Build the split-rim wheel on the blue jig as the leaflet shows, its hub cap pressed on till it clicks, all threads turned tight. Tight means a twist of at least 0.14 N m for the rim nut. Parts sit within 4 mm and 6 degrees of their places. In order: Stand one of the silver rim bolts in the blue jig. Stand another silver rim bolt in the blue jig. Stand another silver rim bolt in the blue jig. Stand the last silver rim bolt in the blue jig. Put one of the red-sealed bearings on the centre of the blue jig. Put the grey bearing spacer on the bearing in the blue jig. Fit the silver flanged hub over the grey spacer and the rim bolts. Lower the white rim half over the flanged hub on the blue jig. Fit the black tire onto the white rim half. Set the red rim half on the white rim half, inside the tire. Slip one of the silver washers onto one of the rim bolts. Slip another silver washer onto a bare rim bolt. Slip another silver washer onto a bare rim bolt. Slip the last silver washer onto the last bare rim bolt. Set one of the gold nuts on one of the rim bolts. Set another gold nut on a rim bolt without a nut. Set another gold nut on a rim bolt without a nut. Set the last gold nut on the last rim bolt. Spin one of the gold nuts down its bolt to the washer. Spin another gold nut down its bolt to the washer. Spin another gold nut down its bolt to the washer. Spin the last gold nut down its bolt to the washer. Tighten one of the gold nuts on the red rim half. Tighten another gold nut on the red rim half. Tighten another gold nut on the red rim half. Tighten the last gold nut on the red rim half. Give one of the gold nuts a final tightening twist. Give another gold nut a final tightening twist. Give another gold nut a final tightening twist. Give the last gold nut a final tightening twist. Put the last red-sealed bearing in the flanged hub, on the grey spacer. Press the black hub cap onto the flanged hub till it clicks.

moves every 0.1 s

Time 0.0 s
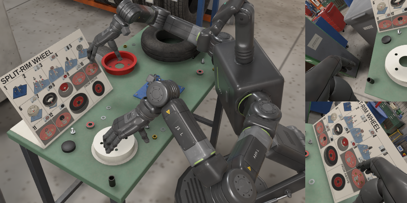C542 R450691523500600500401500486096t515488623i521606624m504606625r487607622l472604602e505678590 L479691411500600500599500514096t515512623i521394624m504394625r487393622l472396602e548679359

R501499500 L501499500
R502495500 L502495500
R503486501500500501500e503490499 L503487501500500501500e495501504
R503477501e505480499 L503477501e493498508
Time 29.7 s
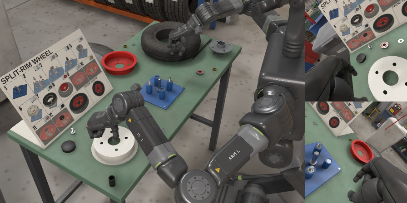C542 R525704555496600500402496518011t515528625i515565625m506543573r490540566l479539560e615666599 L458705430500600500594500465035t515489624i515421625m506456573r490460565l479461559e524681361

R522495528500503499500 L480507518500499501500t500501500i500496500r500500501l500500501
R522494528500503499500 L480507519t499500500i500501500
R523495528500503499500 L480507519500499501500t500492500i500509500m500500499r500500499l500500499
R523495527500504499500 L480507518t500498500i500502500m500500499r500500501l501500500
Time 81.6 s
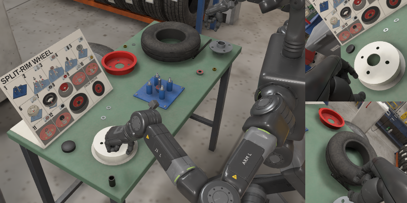C542 R569696597500600500408500539011t515528625i515565625m506543573r490540566l479539560e668667589 L472717425501600503592500460020t515478624i515429625m506457574r490459566l479461559e538677348

L483503451498499501500i500499500
L486502459t500495499i500504499m500500499
L490501470499499500500t500499500i500501500m499500500
L495501485t500496499i500502500m500500499
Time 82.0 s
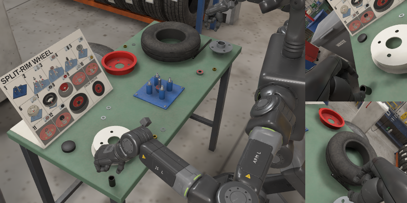C542 R569696597500600500408500539011t515528625i515565625m506543573r490540566l479539560e668667589 L465718405500600501592500461017t515476624i516430625m506457574r490459566l479461559e545671343

L498500495499500500500t500502500i500499501m500500501
L499500500
hold
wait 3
L499500501
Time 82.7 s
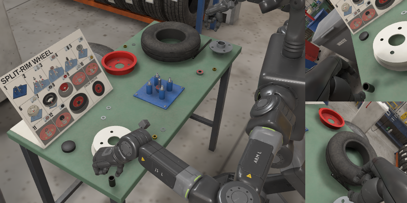C542 R569696597500600500408500539011t515528625i515565625m506543573r490540566l479539560e668667589 L464718404500600500592500461019t515477624i516429626m506457575r490459566l479461559e546670343

Lm500500499
L499500501
hold
hold
hold
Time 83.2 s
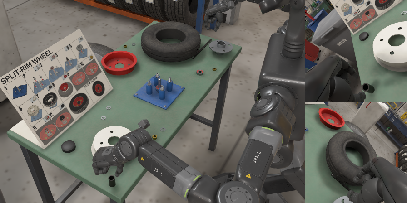C542 R569696597500600500408500539011t515528625i515565625m506543573r490540566l479539560e668667589 L464719404500600500592500461019t515478624i516429626m506457574r490459566l479461559e545671343

L500514500
L500527500
L500528500
L500518500
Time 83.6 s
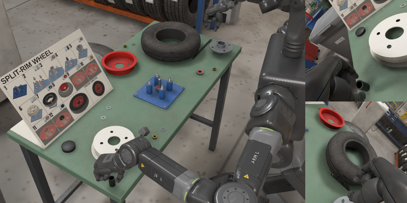C542 R569696597500600500408500539011t515528625i515565625m506543573r490540566l479539560e668667589 L464728404500600500592500461019t515478624i516429626m506457574r490459566l479461559e545672343

L500509500
hold
hold
Lt500498500i500503500
Lt500496500i500505500
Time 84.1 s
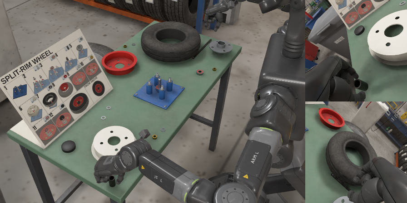C542 R569696597500600500408500539011t515528625i515565625m506543573r490540566l479539560e668667589 L464729404500600500592500461018t515477624i516431626m506457574r490459566l479461559e545672343

Li500505500
Lt500496501i500506500
Li500506500
Lt500496500i500506500
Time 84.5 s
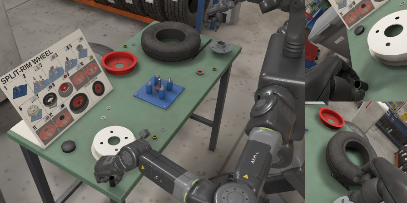C542 R569696597500600500408500539011t515528625i515565625m506543573r490540566l479539560e668667589 L464729404500600500592500461010t515472625i516437626m506457574r490459566l479461559e545672343

Lt499494500i500506500
Lt500496499i500503499
Lt501493498i501507497m500500498r500500499l500499499
Lt501492497i501508497m500500497r500500497l501500497
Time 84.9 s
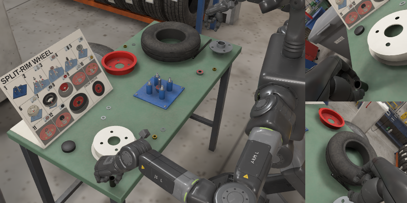C542 R569696597500600500408500539011t515528625i515565625m506543573r490540566l479539560e668667589 L464729404500600500592500461008t515471625i515439626m506457573r490460565l479461559e545672343

Lt501491498i502509498m500500497l501500497
Li501509498m500500497r500500497l501500497
Lm500500497r500500497l500500498
Lm500500497l500500498
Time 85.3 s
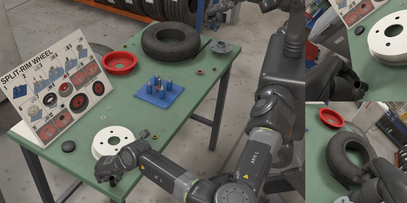C542 R569696597500600500408500539011t515528625i515565625m506543573r490540566l479539560e668667589 L464729404500600500592500461008t515471625i515439626m506456569r490460561l479461555e545672343

Lm500500497r500500497l500499498
hold
L501490503m500500497r500499498l500499498
L502474507
L506467519
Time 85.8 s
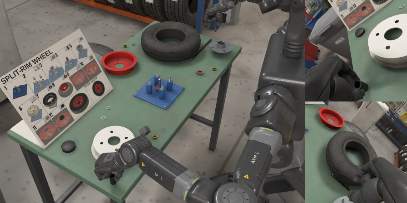C542 R569696597500600500408500539011t515528625i515565625m506543573r490540566l479539560e668667589 L465727405500600500592500461008t515471625i515439626m507456566r490459558l479460553e545672343

L512475536500501500500t500491498m500499499r499499499l500499500
L516484549500503500500e479515515
L517490553e475517519
L517492554500502500500e472519524
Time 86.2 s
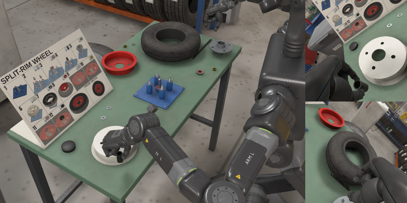C542 R569696597500600500408500539011t515528625i515565625m506543573r490540566l479539560e668666589 L470717420500600500591500459009t515471625i515439626m507455564r490458558l478459552e538677348

L518494554500502500500
L518493553500502500500
L518493554500503500500
L518492554
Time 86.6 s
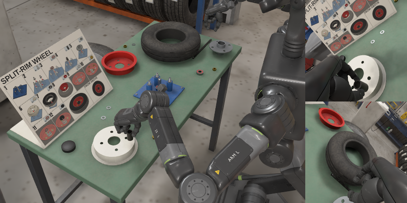C542 R569696597500600500408500539011t515528625i515565625m506543573r490540566l479539560e668666589 L478714446499600500590501456009t515471625i515439626m507455564r490458558l478459552e525686362

L518493553500502499500
L518493553500502499500e472508548
L518493553500503500500
L518492552
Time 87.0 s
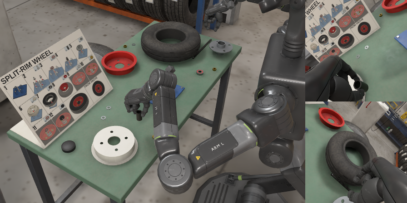C542 R569696597500600500408500539011t515528625i515565625m506543573r490540566l479539560e668667589 L485712466500600500589500454009t515471625i515439626m507455564r490458558l478459552e513690383

L519492552500502500500
L519492553500502500500
L518493553500503500500
L518493552e493494554
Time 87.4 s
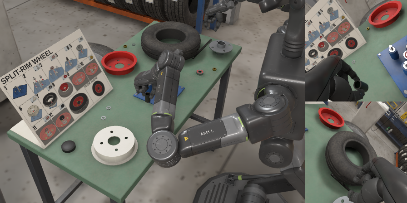C542 R569696597500600500408500539011t515528625i515565625m506543573r490540566l479539560e668667589 L494708491500600500587500451009t515471625i515439626m507455564r490458558l478459552e507691406

L518492552501502500500e496492553
L518492552501502500500e500492553
L519492553501503500500e503490553
L517495548e504482544
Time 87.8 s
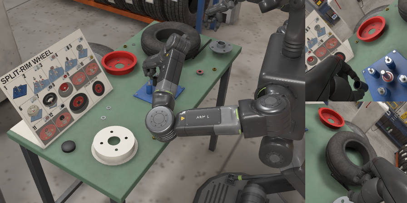C542 R569696597500600500408500539011t515528625i515565625m506543573r490540566l479539560e668667589 L501705514500600500585500448009t515471625i515439626m507455564r490458558l478459552e507687429

L514503539e505485534
L509505525501501501500
L505503510
L501500501
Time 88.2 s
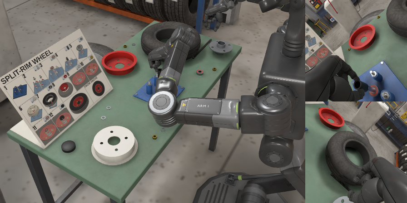C542 R569696597500600500408500539011t515528625i515565625m506543573r490540566l479539560e668666589 L506707526499600500585500447009t515471625i515439626m507455564r490458558l478459552e508683439

hold
hold
hold
hold
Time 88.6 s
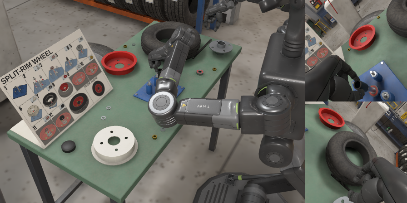C542 R569696597500600500408500539011t515528625i515565625m506543573r490540566l479539560e668666589 L506707526499600500585501447009t515471625i515439626m507455564r490458558l478459552e508683439

L500498498
L500498497
hold
hold
